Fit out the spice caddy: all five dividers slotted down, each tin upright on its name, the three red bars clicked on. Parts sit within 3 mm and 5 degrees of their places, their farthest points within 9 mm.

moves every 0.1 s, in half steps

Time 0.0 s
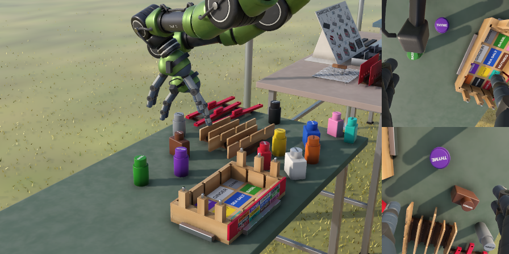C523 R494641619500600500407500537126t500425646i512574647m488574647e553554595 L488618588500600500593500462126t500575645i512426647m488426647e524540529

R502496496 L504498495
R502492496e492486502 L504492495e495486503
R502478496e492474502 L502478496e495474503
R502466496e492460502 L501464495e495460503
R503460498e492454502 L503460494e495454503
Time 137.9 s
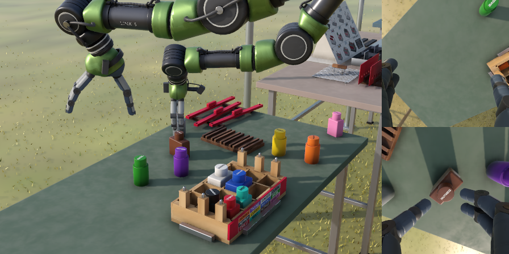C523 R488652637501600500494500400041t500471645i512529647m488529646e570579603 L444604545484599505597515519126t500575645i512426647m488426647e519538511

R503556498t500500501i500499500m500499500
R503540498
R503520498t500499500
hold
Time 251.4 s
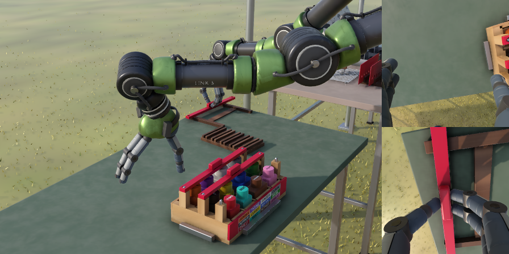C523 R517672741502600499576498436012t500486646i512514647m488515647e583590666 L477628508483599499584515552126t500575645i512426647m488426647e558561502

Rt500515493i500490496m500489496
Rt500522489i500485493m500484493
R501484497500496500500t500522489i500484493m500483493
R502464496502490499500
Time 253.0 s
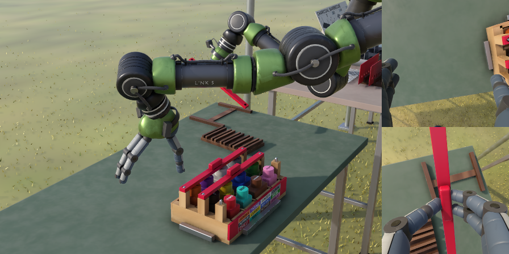C523 R522634696489585551570470565008t500489645i512514646m488514646e603613631 L477628508483599499584515552126t500575645i512426647m488426647e558561502

R517480390537402480500
R515484391539402479500
R516486393540404481500
R517488395540404481500
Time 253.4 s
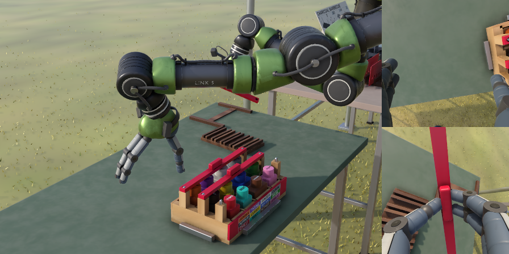C523 R524631677465574557520446582008t500489645i512514646m488514646e613617621 L477628508483599499584515552126t500575645i512426647m488426647e558561502

R516490398541404483500
R516492400543404482500
R516494400544406484500
R517494402544406484500
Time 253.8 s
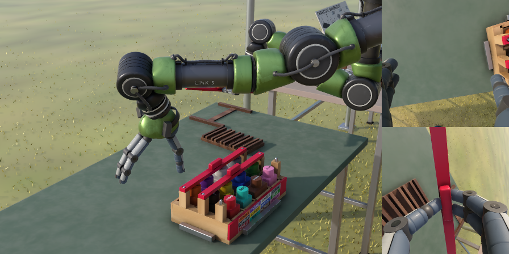C523 R526629660441565549471427562008t500489645i512514646m488514646e624617614 L477628508483599499584515552126t500575645i512426647m488426647e558561502

R514494401544406484500t500519491i500482492
R514494401544404481500
R514496401544404481500
R514496401543404479500
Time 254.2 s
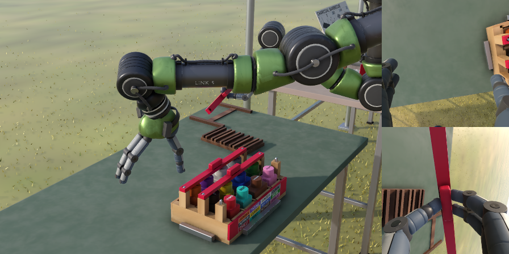C523 R528629644427562530442421521008t500488645i512513646m488514646e634617612 L477628508483599499584515552126t500575645i512426647m488426647e558561502

R512496402543406479500
R513498400544406481500
R512498398543404482500
R511498396543404482500
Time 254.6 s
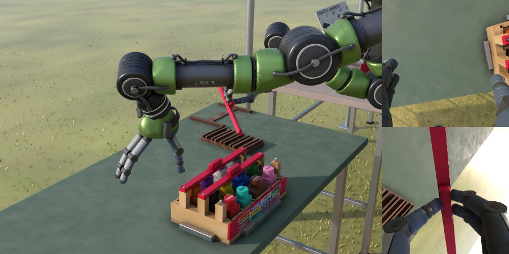C523 R530628624426567501439433458008t500488645i512513646m488514646e639616613 L477628508483599499584515552126t500575645i512426647m488426647e558561502

R512496393543404482500
R511496392540404481500
R510496387540404481500
R510498383540404481500
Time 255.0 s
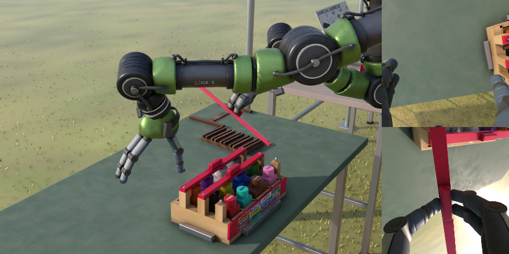C523 R531628604440577479470454416008t500488645i512513646m488514646e636617616 L477628508483599499584515552126t500575645i512426647m488426647e558561502

R510498378540404481500
R511498376539404479500
R511500368538404478500
R512502363539404475500
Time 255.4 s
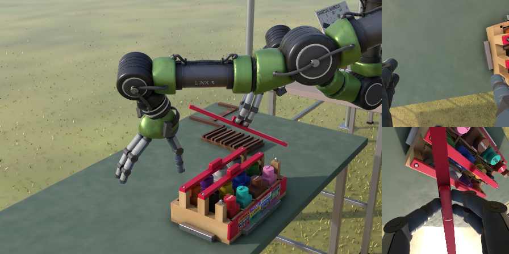C523 R534629582465589472519477404008t500488645i512513646m488514646e626617615 L477628508483599499584515552126t500575645i512426647m488426647e558561502

R513510356538404473500
R511520350538404471500
R511540357536412470500
R510560374534422471500
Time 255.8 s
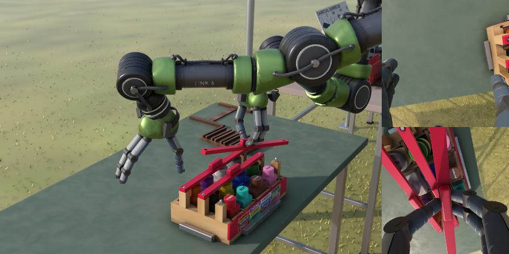C523 R536634557495598483565490425008t500488645i512513646m488514646e611616604 L477628508483599499584515552126t500575645i512426647m488426647e558561502

R509572409526440478500
R507570449518460483500
R505554481508478490500
hold
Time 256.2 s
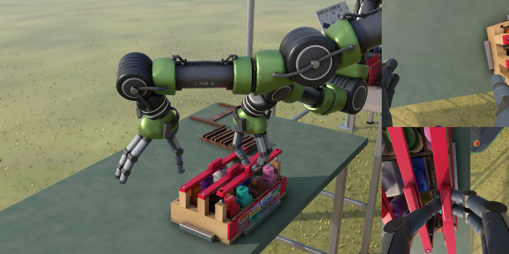C523 R537645548508600495580491441008t500488645i512513646m488514646e607614598 L477628508483599499584515552126t500575645i512426647m488426647e558561502

hold
R501502502
hold
hold
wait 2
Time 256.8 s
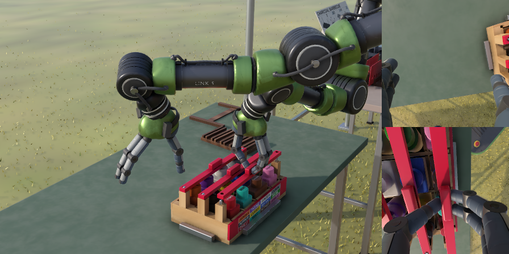C523 R537646548508600494581490442008t500488645i512513646m488514646e607614598 L477628508483599499584515552126t500575645i512426647m488426647e558561502

R502498503t500518492i500482491
hold
hold
R501500502
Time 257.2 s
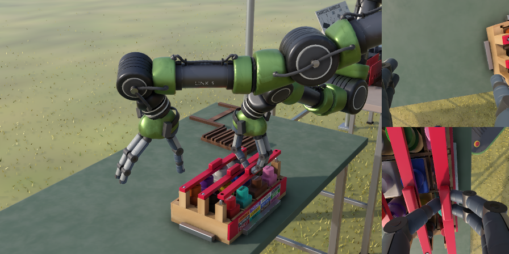C523 R537646548508600494580490441008t500488645i512513646m488513646e607614598 L477628508483599499584515552126t500575645i512426647m488426647e558561502

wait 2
R500502500498502501500
R498506501
R499508503497502502500
R501510502
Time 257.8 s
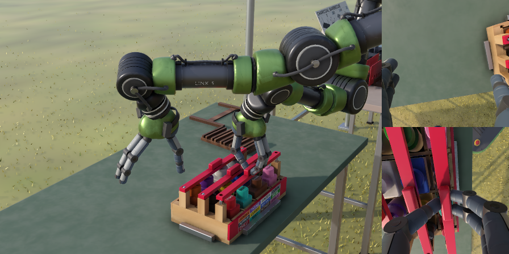C523 R537647549507600493580490441008t500488645i512513646m488513646e607615598 L477628508483599499584515552126t500575645i512426647m488426647e558561502

R503508501
R503506501
R502504499
R501504497
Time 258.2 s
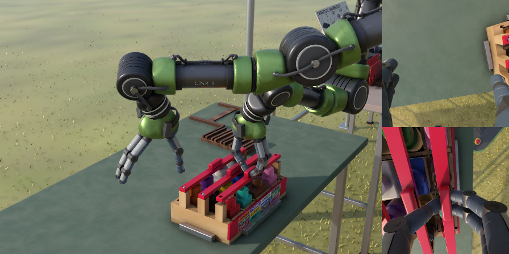C523 R537648549507599493580490441008t500488645i512513646m488513646e608615599 L477628508483599499584515552126t500575645i512426647m488426647e558561502

R502506499
R503506501
R503506501
hold
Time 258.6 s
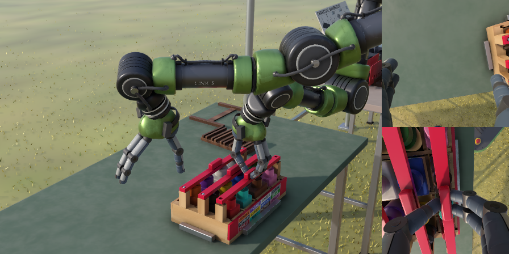C523 R537650548507599493580490441008t500488645i512513646m488513646e608615599 L477628508483599499584515552126t500575645i512426647m488426647e558561502

hold
hold
R501502502501500502500
R503506501
R503514501
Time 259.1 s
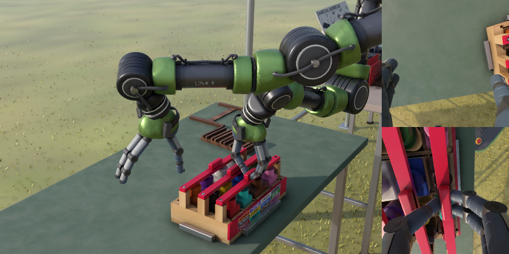C523 R537650548506600493580491441008t500488645i512513646m488513646e608615599 L477628508483599499584515552126t500575645i512426647m488426647e558561502

R502520499
R503526501
R503534501
R501536502t500521489i500485494
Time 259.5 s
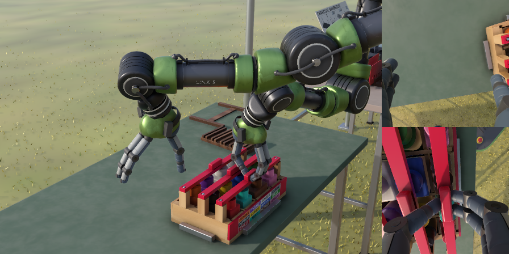C523 R537651548505600493580491441008t500489644i512513645m488514646e609615600 L478628508483599499584515552126t500575645i512426647m488426647e558561502

R503538501
hold
hold
R504522500
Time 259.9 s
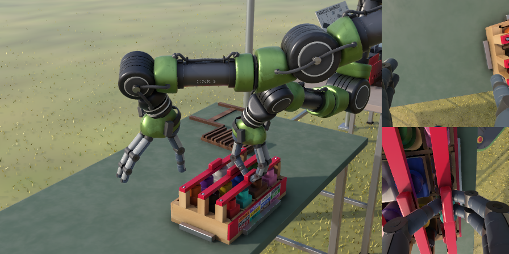C523 R536652549505600492580491441008t500490643i512514644m488515646e608615600 L478628508483598499584515552126t500575645i512426647m488426647e558560502

R504508500
R504498500
R504490500
R504488500
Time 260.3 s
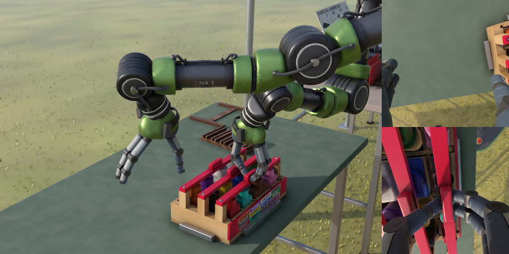C523 R536652549506600493580491441008t500490643i512514645m488515646e608615600 L477628508483599499584515552126t500575645i512426647m488426647e558561502

R503488498
hold
hold
hold
hold
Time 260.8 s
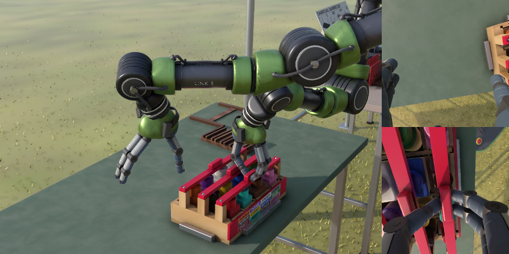C523 R537651548506600493580491441008t500489644i512514646m488514647e609615600 L477628508483599499584515552126t500575645i512426647m488426647e558561502

R503494501t500511495i500492497m500492497
R501498502t500501500i500499500m500499500
Rt500499500i500501500m500501500
R501496502t500497500i500503500m500502500
R503484501t500497499i500503499m500503499
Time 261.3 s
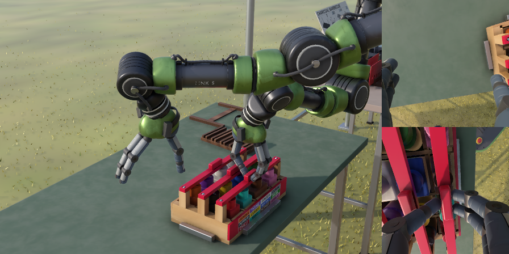C523 R537651548506600493580491441013t500486645i512516646m488516647e609615600 L477628508483599499584515552126t500575645i512426647m488426647e558561502

R503468501t500491500i500508500m500508499
R504440502499500503500t500484501i500514501m500514500
R507416505498500504500
R512402509496500505500i500508500
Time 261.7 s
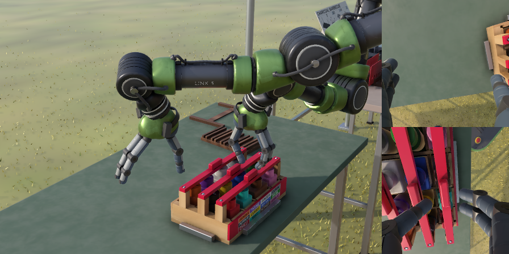C523 R537642549505600492580492441037t500473645i512527647m488527647e608615599 L477628508483599499584515552126t500575645i512426647m488426647e558561502

R520404514494500506500t500496500
R526426517496500505500t500498500
R528452521498500504500
R521478516
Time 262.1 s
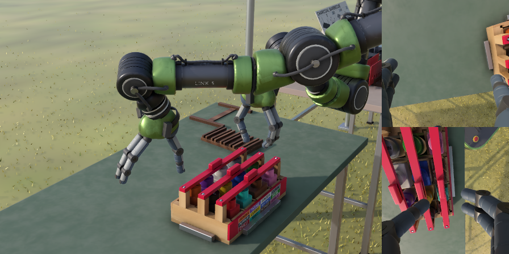C523 R541628552501599490580493441044t500469645i512530646m488530647e608615599 L477628508483599499584515552126t500575645i512426647m488426647e558561502

R512490509
hold
hold
hold
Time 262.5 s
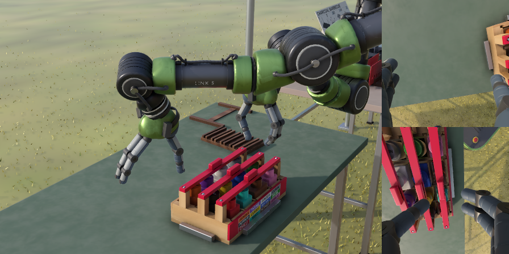C523 R541627552502599490580493441044t500469645i512530646m488530647e609615599 L477628508483599499584515552126t500575645i512426647m488426647e558561502

hold
R503500501
hold
hold
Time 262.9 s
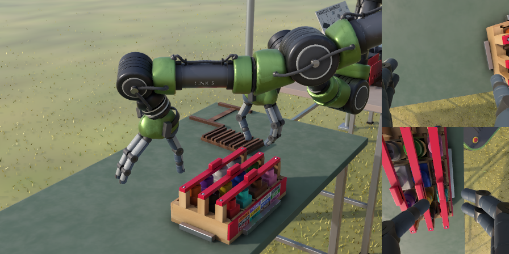C523 R542627552502599490580493441044t500469645i512530646m488530647e609615599 L477628508483599499584515552126t500575645i512426647m488426647e558561502

done
